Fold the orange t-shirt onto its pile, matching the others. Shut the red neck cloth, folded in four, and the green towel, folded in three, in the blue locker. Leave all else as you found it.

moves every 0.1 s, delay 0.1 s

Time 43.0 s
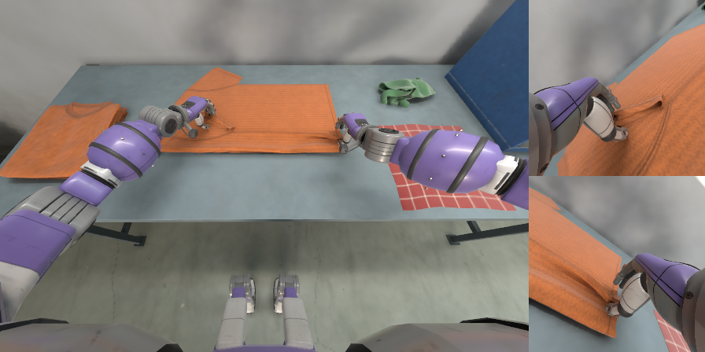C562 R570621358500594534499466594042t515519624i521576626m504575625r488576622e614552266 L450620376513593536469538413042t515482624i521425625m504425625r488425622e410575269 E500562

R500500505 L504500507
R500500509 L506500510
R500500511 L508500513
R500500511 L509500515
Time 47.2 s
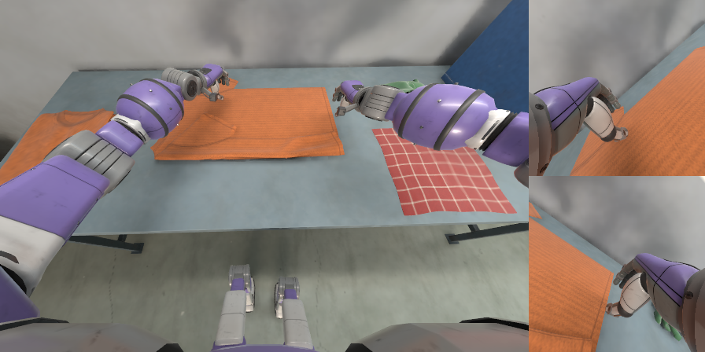C562 R566608379499594535497465594042t515519624i521576626m504575625r488576622e606546280 L463607400513591540472542414042t515481624i521425625m504425625r488425622e426565290 E500562

R495500490 L494500485500499500500 B513502494
R495500490500499500500 L493500484500499500500 B513502493
R494501490500498500500 L494501484500498500500 B514503493
R494500489 L494500483 B515503493
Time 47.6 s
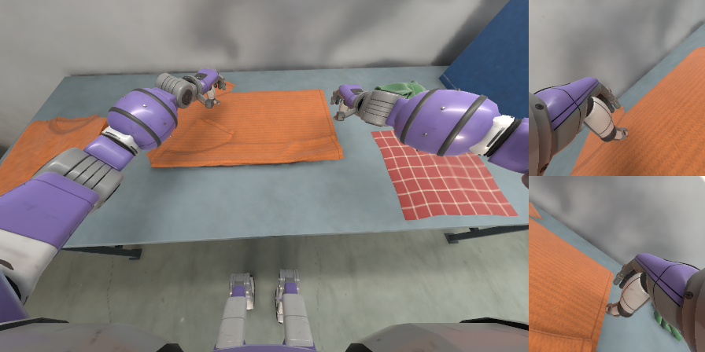C562 R564608374498594535495465594042t515519624i521576626m504575625r488576622e608546277 L460607393512591541474542413042t515481624i521425625m504425625r488425622e421569283 E500562

R494500489499498500500 L493500484500499500500 B515503493
R494501488 L493501483499499500500 B515503492
R495501487500499500500 L493500481500498500500 B516503491
R495500487500498500500 L494500481500498500500 B516503491
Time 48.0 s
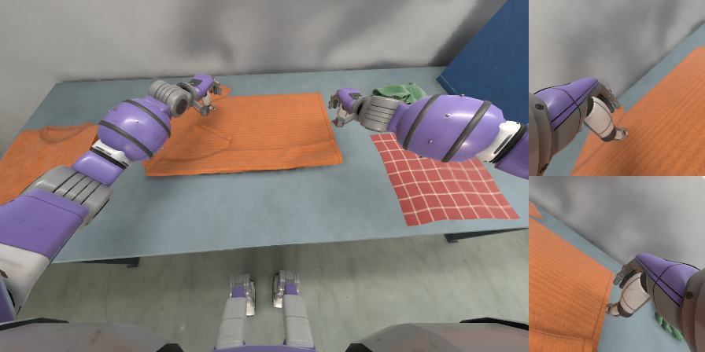C562 R562608369498594534493466594042t515519624i521576626m504575625r488576622e610546275 L457607385511591541476542413042t515481624i521425625m504425625r488425622e415572276 E500562

R494499487 L493500481 B516503492
R494500487500498500500 L493501481500499500500 B517503492
R494500487500498501500 L493501480500498500500 B517503492
R494501487500498501500 L494500481500498500500 B517503491
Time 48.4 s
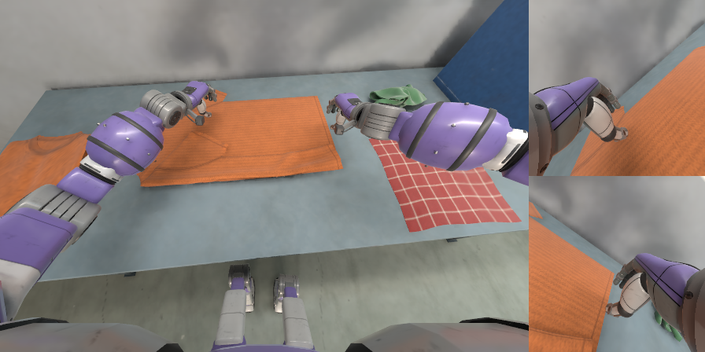C562 R559608364497594534490466593042t515519624i521576626m504575625r488576622e612546272 L454607377510590541478543412042t515481624i521425625m504425625r488425622e411575269 E500562

R494500487500498500500e504497496 L494500480500498500500 B517503491
R495500486 L494500480 B517503491
R495500487500498500500 L494501480499498500500e488499484 B517503492
R495501487 L495500482e489499485 B516503492
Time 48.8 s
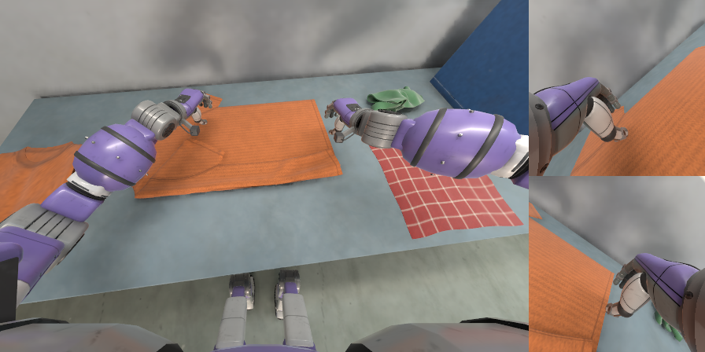C562 R557608358495594534488465593042t515519624i521576626m504575625r488576622e614546269 L451607368509590542480543412042t515481624i521425625m504425625r488425622e406577261 E500562

R495501487500498500500 L495500481500499500500e491500484 B516503492
R495500487 L494500481500498500500 B516503492
R495500488500498500500 L495500483 B515503492
R496500489 L495501483500499500500 B514502492
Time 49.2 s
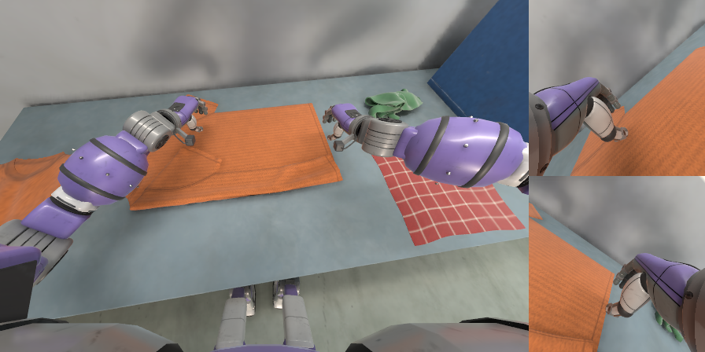C562 R554608352494594534485465593042t515519624i521576626m504575625r488576622e615546267 L449607360508591542483542411042t515481624i521425625m504425625r488425622e402577254 E500562

R496500488499499500500 L495500482500498500500 B514502492
R496500489499498500500 L496500484 B514502493
R496500490 L497501486 B513503494
R496500490500499500500 L497500486500499500500 B512503494
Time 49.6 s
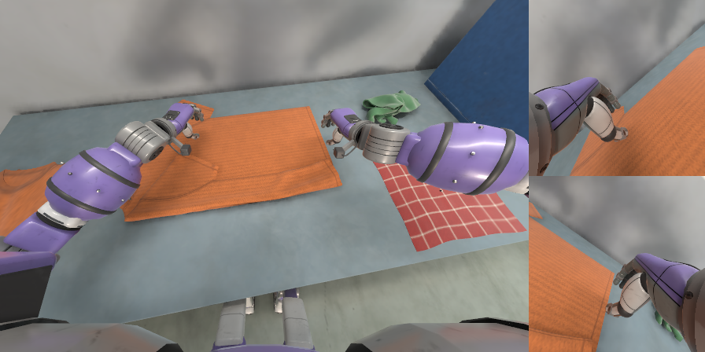C562 R553608347494594534483466592042t515519624i521576626m504575625r488576622e616546265 L447607353507591542485543411042t515481624i521425625m504425625r488425622e400577247 E500562

R497500491500499500500 L497500486 B511502494
R498500491 L497500487500499500500 B510502495
R498501493500499500500 L498500490 B509502496
R497500493 L497500490499499500500 B508501496
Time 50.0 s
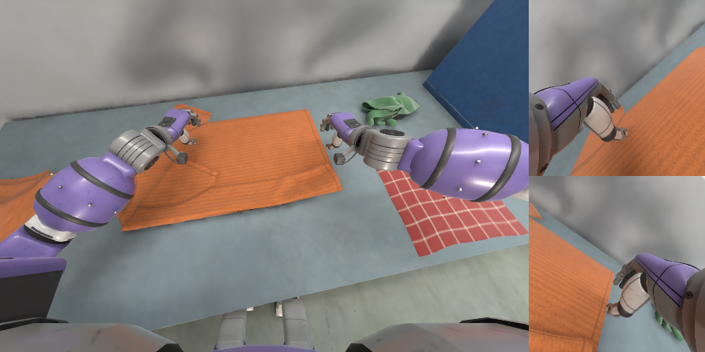C562 R551608343493594534482466592042t515519624i521576626m504575625r488576622e617546263 L446607347507590542486543411042t515481624i521425625m504425625r488425622e398577242 E500562

R497499494500499500500 L497500491 B507501496
R499500495 L499500492500499500500 B507501496
R499500495500499500500 L499500493 B506501497
R499500497 L499501496 B504501498
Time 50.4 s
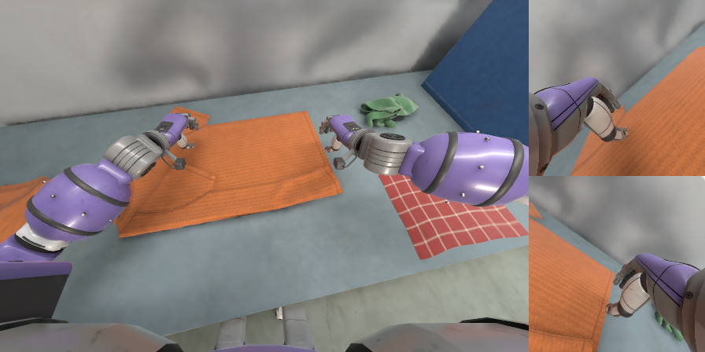C562 R550608341493594534481466592042t515519624i521576626m504575625r488576622e618546262 L445607344506591542487542410042t515481624i521425625m504425625r488425622e396576239 E500562

R499500497 L499500496 B503501499
B502501499
R500500499 L500500498
hold
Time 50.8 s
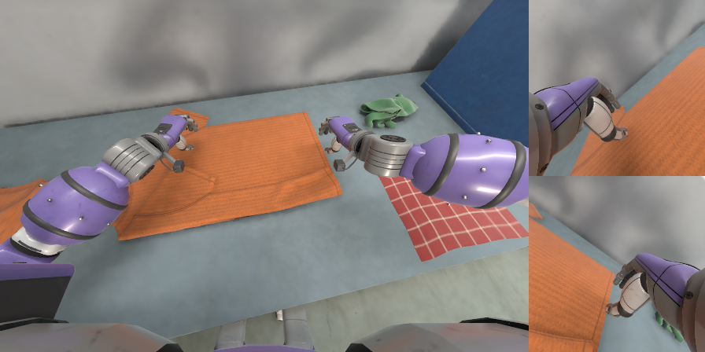C562 R550608340493594534480466592042t515519624i521576626m504575625r488576622e618546262 L444607342506591542487542410042t515481624i521425625m504425625r488425622e396576238 E500562

L500500500
hold
hold
R498500508498500500500 L494500508498498500500
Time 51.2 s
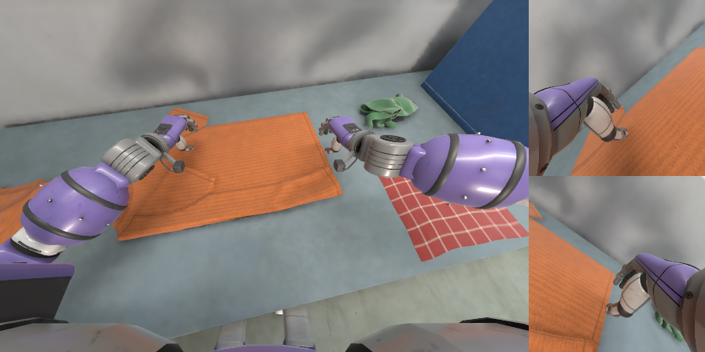C562 R550608340493594533480466592042t515519624i521576626m504575625r488576622e618546262 L444607342506591542487542410042t515481624i521425625m504425625r488425622e396576237 E500562

R496500516497500499500 L488500516496497500500
R494500525495500499500 L482500526493495500500
R493501531493500499500 L477501532491493500500
R492501533493500498500 L477501533491493499500
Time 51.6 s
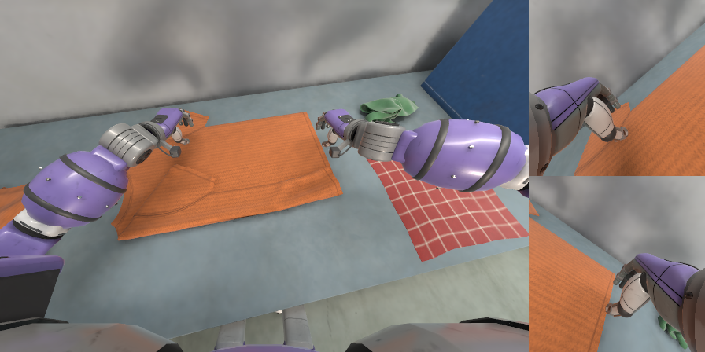C562 R548608348494596528480472594042t515519624i521576626m504575625r488576622e615546267 L438607350504594535493535407042t515481624i521425625m504425625r488425622e396574244 E500562

R492502532493500498500 L477502533491493500500
R493502530493500499500e480493528 L479502532491493500500
R494503530493500499500 L480503532491493500500
R494504529493500498500 L481504531491492500500
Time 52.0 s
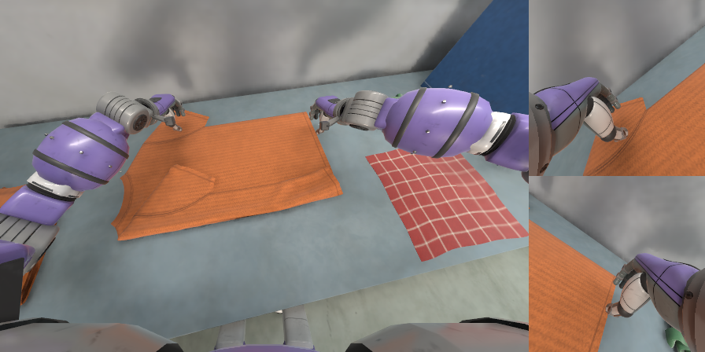C562 R545609361496598517479483596042t515519624i521576626m504575625r488576622e607545279 L429609364502598522503522402042t515481624i521425625m504425625r488425622e399572258 E500562

R494505526493500498500 L482506529491492500500
R494504525494501498500 L483506528492493500500
R495506524494501498500 L484506527492493501500
R495508523494500499500 L486507526492493501500
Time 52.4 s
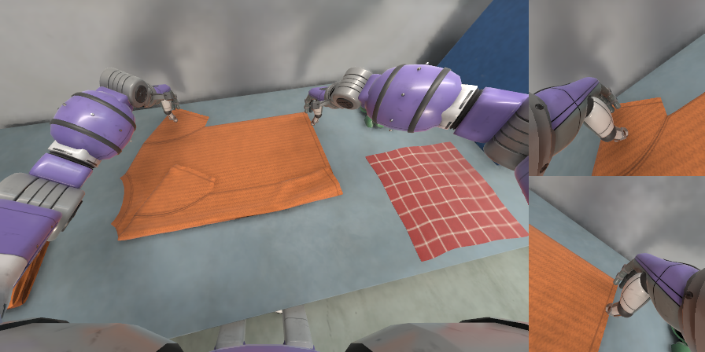C562 R543612372499600506480493598042t515519624i521576626m504575625r488576622e597543290 L421612376501600508514508401042t515481624i521425625m504425625r488425622e407569273 E500562

R496509523495500499500 L487510526493495500500
R496515521 L488517524497497500500
R496522518e473509512 L489523523
R497523513500500500500e477510508 L492523517
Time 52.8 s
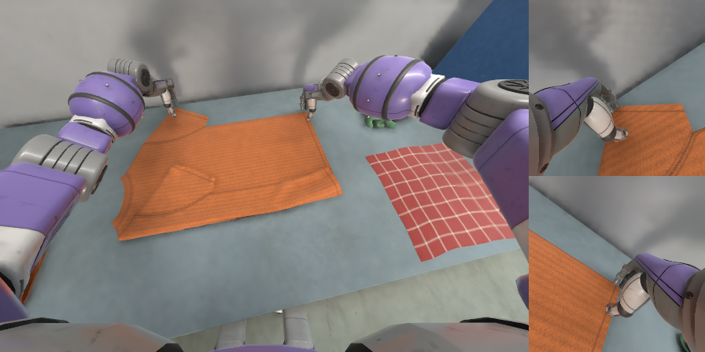C562 R541618381500600500480500598042t515519624i521576626m504575625r488576622e585544297 L415618387501600499520499402042t515481624i521425625m504425625r488425622e418563287 E500562

R498517510 L495517512
R499510504 L498510506
R500503501 L500503502
L499501500500500501500
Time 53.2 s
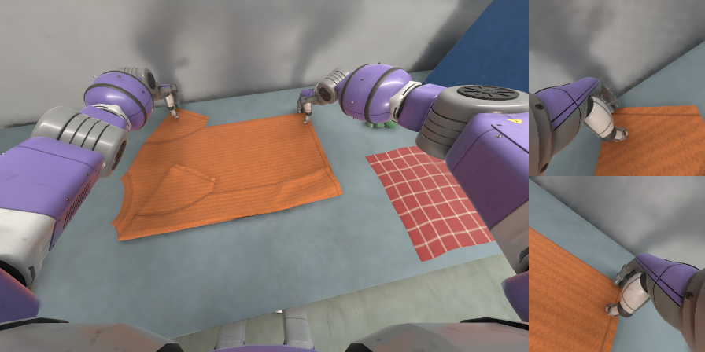C562 R540624385500600500479500598042t515519624i521576626m504575625r488576622e577548299 L414623391501600500520500402042t515481624i521425625m504425625r488425622e428557296 E500562

hold
hold
hold
R500501500 L500501500
R500502500 L500502500
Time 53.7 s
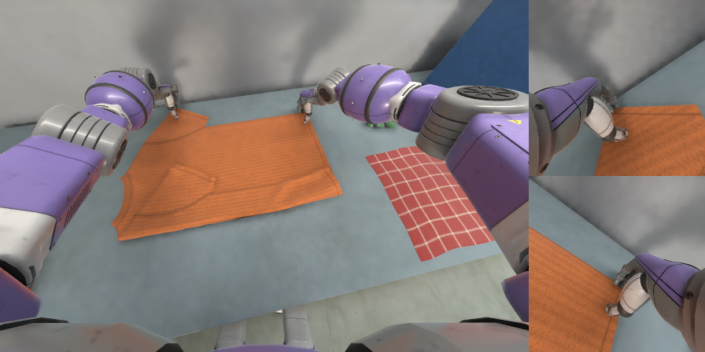C562 R540624385500600500479500598042t515519624i521576626m504575625r488576622e578548299 L413624391500600500520500402042t515481624i521425625m504425625r488425622e429556296 E500562

R500503500 L500503500
R500503500 L500503500
R499503500 L500503500
R499503500 L500502500
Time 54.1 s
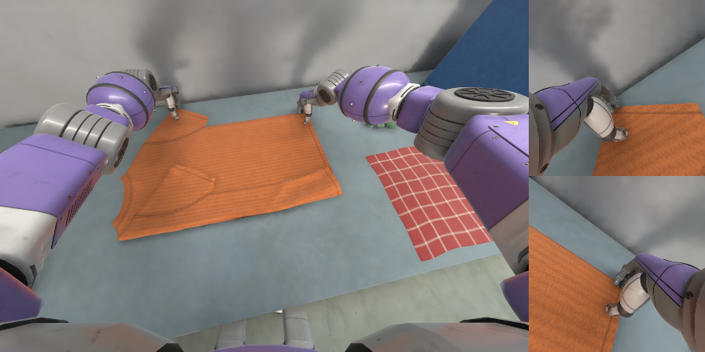C562 R540625385500600500479500598042t515519624i521576626m504575625r488576622e577549299 L413625391500600500520500402042t515481624i521425625m504425625r488425622e430556297 E500562

R500503500 L500503500
L500503500
R500504500
Ri500499499
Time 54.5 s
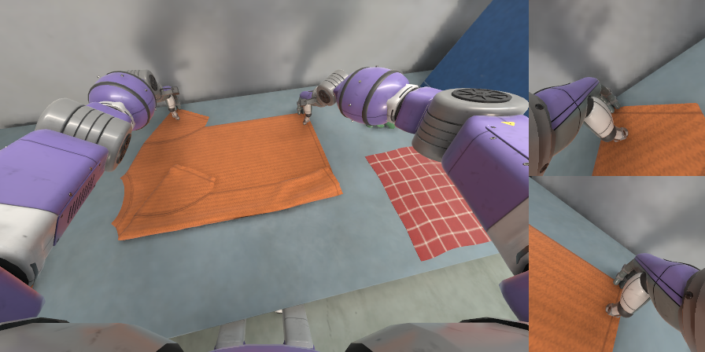C562 R540625385500600500479500598042t515519624i521575626m504575625r488576622e577549299 L413625391500600500520500402041t515482624i521425625m504425625r488425622e431555298 E500562

L500503499
Lt499500500
R500503500
hold
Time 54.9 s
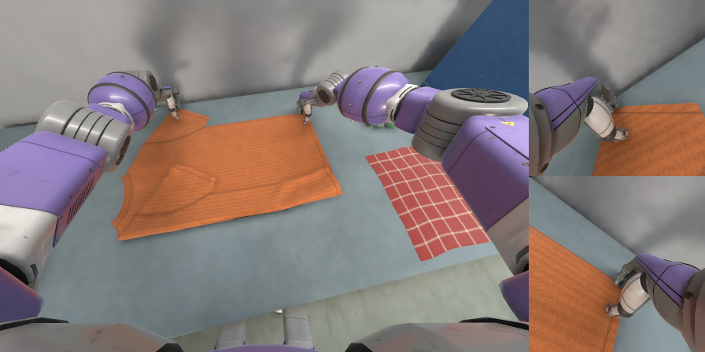C562 R540625385500600500479500598041t515519624i521574625m504575625r488576622e576549299 L413625391500600501520501402041t515482624i521425625m504425625r488425622e430555298 E500562

hold
Le500501500
R501503498t500505500i500497500m500495500r500495500 L500503498t500495500i500504500m500505500r500505500
R501503496 L500503496
R502503494i500497500r500495500 L501504493i500504500m500505500
R502503493t500504500i500497500m500496500r500495500 L501504492t500496500i500504500m500505500r500505500
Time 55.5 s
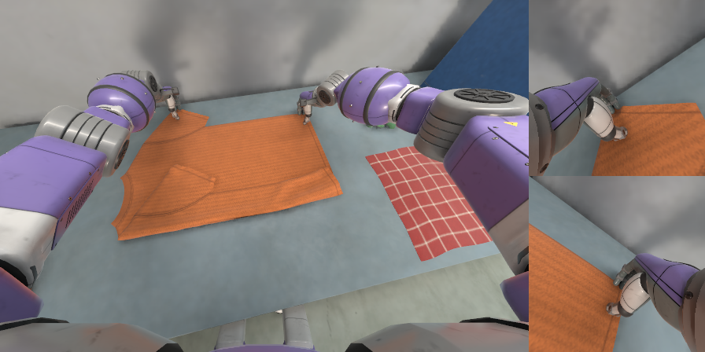C562 R540625384500600500479500598036t515521624i521572625m504572625r488572622e578549299 L413625391500600501520501402036t515479624i521427625m504429625r488428622e429557296 E500562

R502503493t500503500i500497500m500496500r500495500 L501503492t500496500i500504500m500505500r500505500
R502503493t500502500i500497500m500496500r500495500 L501504492i500504500m500505500
R502504494t500502500i500497500m500496500r500495500 L501504493t500497500i500504500m500505500r500505500
Ri500497501m500496501r500495500 Lt500497500i500504500m500505500r500505500
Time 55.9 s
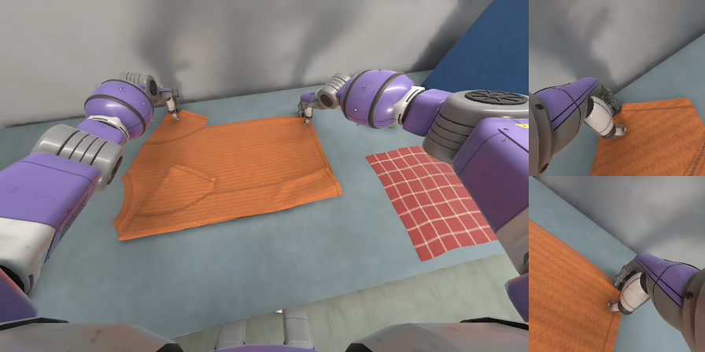C562 R541625381500600500479500598025t515528624i521569625m504567625r488567622e581549298 L414625388500600501520501402025t515473624i521432625m504434625r488434622e424562291 E500562

Rt500501501i500497501m500496501r500495500 Lt500497500i500504500m500505500
Rt500501501i500496500m500496500r500495500 Lt500497500i500504500m500505500r500505500
Rt500502501i500494500m500495500r500495500 Lt500496500i500504500m500505500r500505500
Rt500503500i500494500m500495500r500495500 Li500504500m500505500r500505500
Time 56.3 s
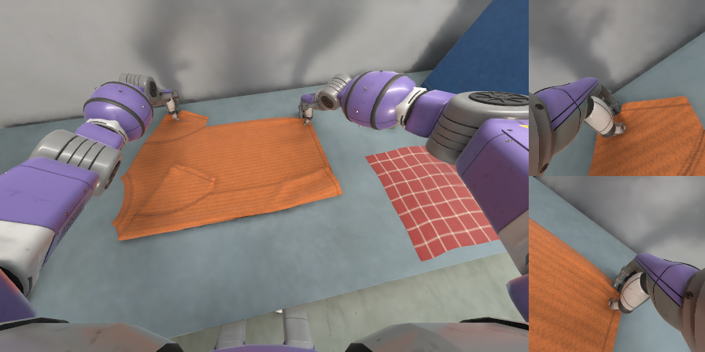C562 R541625381499600501479499598019t515530624i521566626m504562625r488561622e582549297 L414625387500600501520501402017t515470624i521436625m504440625r488439622e423563290 E500562

Rt500504500i500495500m500495500r500495500 Lt500496500i500503500m500505500r500505500
R501503500t500505500i500494500m500495500r500495500 Lt500496500i500503500m500505500r500505500
Ri500494500m500495500r500495500 Lt500496500i500503500m500505500r500505500
Rt500505500i500494500m500495500r500495500 Lt500496500i500503501m500505500r500505500
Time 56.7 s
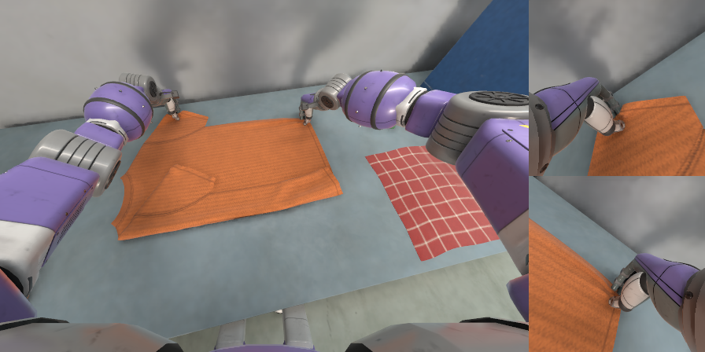C562 R541625381499600500479500598009t515533624i521559626m504556625r488555622e582549297 L414625387500600501520501402008t515466624i521441625m504446625r488445622e423563290 E500562

Rt500505500i500494500m500495500r500495500 Lt500495500i500503501m500505500r500505500
Rt500506500i500494499m500495500r500495500 Lt500495500i500504500m500505500r500505500
Rt500507500i500493499m500494500 Lt500494500i500505500
Rt500505499i500496499m500498499 Lt500492500i500505500
